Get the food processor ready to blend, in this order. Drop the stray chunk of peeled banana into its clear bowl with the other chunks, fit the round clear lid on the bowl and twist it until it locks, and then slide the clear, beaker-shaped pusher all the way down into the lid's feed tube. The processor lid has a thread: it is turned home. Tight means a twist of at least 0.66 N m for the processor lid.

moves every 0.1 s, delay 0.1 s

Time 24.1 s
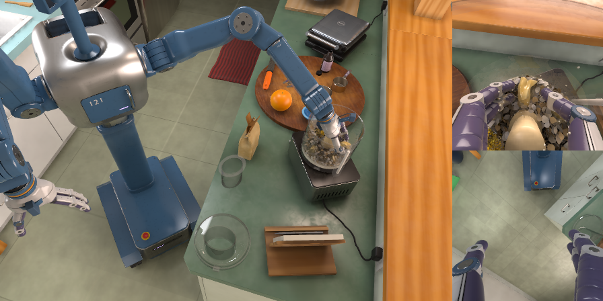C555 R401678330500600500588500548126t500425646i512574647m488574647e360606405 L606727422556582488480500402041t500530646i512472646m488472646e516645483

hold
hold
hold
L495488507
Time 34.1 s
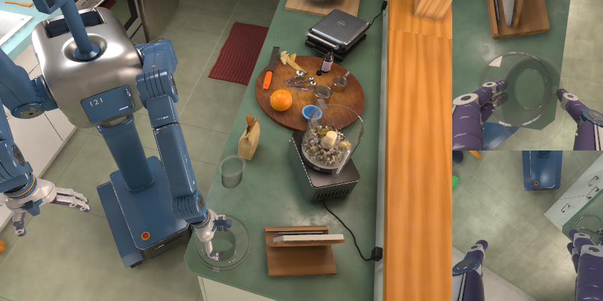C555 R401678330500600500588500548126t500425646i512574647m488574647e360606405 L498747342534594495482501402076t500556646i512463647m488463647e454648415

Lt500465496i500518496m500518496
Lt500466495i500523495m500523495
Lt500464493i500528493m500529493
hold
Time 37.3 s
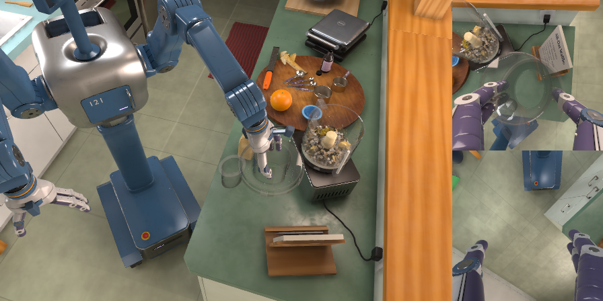C555 R401678330500600500588500548126t500425646i512574647m488574647e360606405 L538677376536593499476508403070t500549645i512463647m488462647e473614451

L546478532499502498500
L546480532499502499500
L547483534499502499500
L546487536499502499500
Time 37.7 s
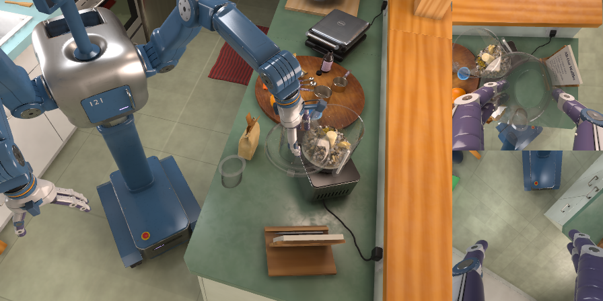C555 R401678330500600500588500548126t500425646i512574647m488574647e360606405 L558669388536593496472507404070t500549645i512463647m488462647e484617460

L545491538499502499500
L543494539499501500500
L541497542499501500500
L540500544499501500500
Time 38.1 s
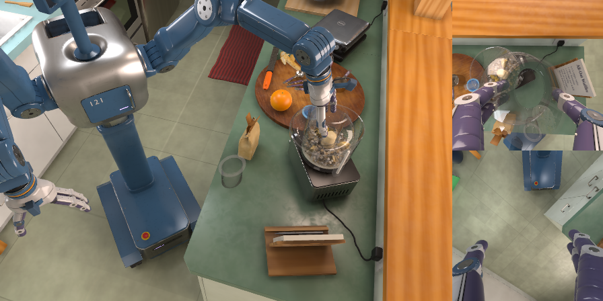C555 R401678330500600500588500548126t500425646i512574647m488574647e360606405 L577667403535593493469504405070t500549645i512463647m488462647e495622467

L536505544498502502500
L530509542498503503500
L517511530498502502500
L503511515
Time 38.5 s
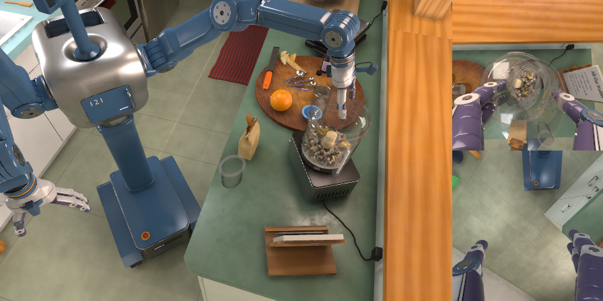C555 R401678330500600500588500548126t500425646i512574647m488574647e360606405 L591670417531594488465500406070t500549645i512463647m488462647e504630472

L494510506
L492507504
L493504505
L495503506
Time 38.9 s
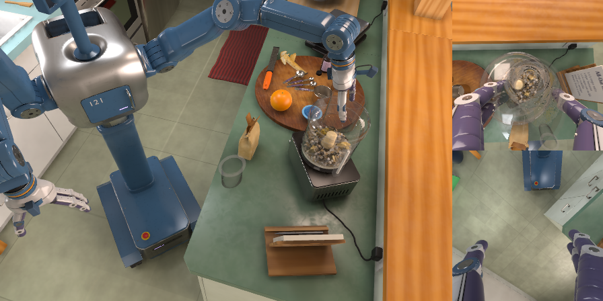C555 R401678329500600500588500548126t500425646i512574647m488574647e360606405 L591673416531594488465500406070t500549645i512463647m488462647e504629474

hold
hold
L495500506
hold
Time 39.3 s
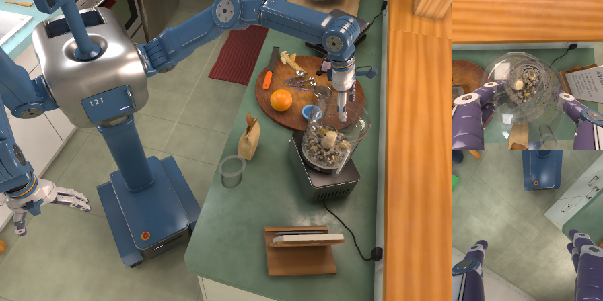C555 R401678330500600500588500548126t500425646i512574647m488574647e360606405 L591674417531594488465500406070t500549645i512463647m488462647e504629474

hold
hold
L495500507
L494500507
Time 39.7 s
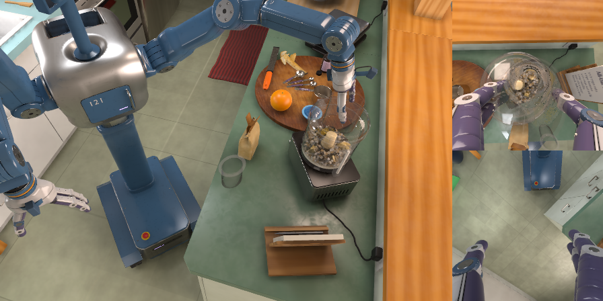C555 R401678330500600500588500548126t500425646i512574647m488574647e360606405 L591674417531594488465500406070t500549645i512463647m488462647e504629474

hold
hold
hold
hold
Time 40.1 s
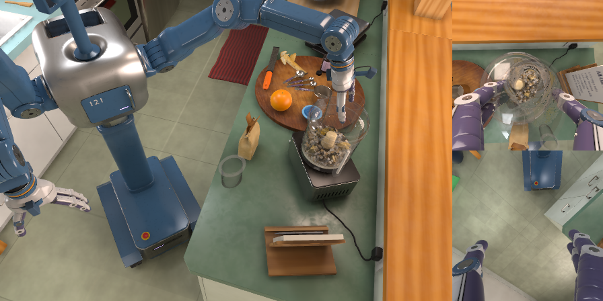C555 R401678330500600500588500548126t500425646i512574647m488574647e360606405 L591674417531594488465500406070t500549645i512463647m488462647e504629475

hold
hold
hold
hold
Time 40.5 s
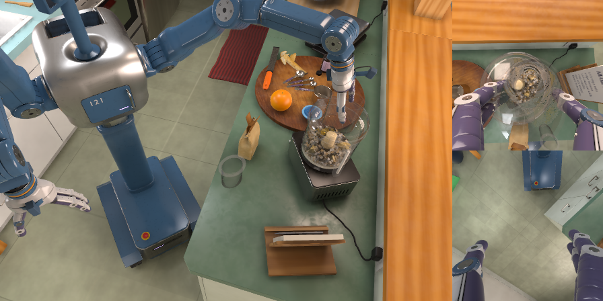C555 R401678330500600500588500548126t500425646i512574647m488574647e360606405 L591674417531594488465500406070t500549645i512463647m488462647e504629475

hold
hold
hold
hold
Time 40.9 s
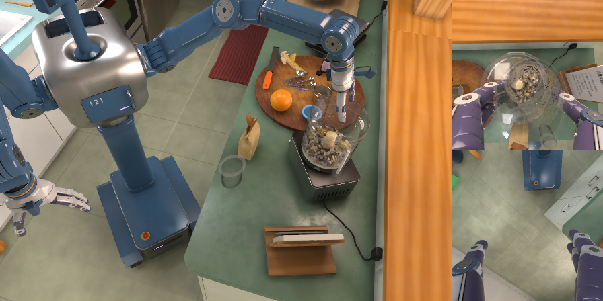C555 R401678330500600500588500548126t500425646i512574647m488574647e360606405 L591674417531594488465500406070t500549645i512463647m488462647e504629475

hold
hold
hold
hold
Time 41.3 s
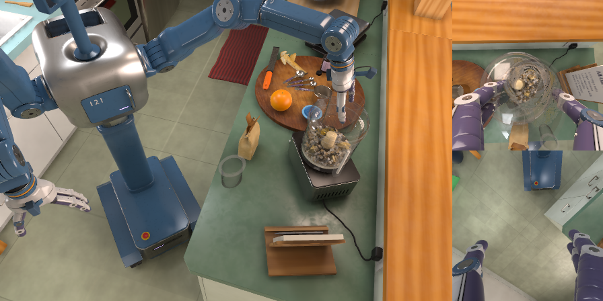C555 R401678330500600500588500548126t500425646i512574647m488574647e360606405 L591674417531594488465500406070t500549645i512463647m488462647e504629475

hold
hold
hold
hold
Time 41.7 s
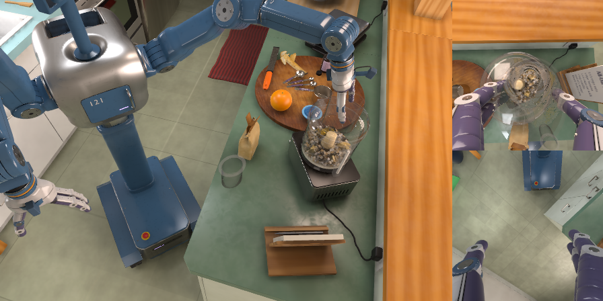C555 R401678330500600500588500548126t500425646i512574647m488574647e360606405 L591674417531594488465500406070t500549645i512463647m488462647e504629475

hold
hold
hold
hold
